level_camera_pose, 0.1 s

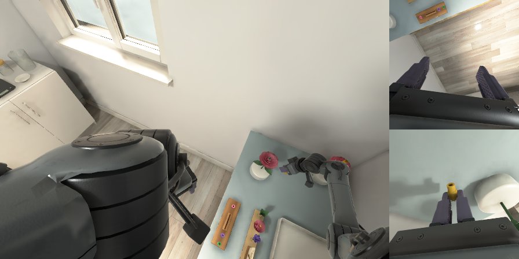R 487 898 345, -16 96 25, -91 -4 -42, 15. L -56 392 81, 0 100 0, -85 0 -53, 94. Base. Camera 1756, 0 83 56, 100 0 0
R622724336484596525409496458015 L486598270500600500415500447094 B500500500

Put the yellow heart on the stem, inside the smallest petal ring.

R619719336473590536412492453009
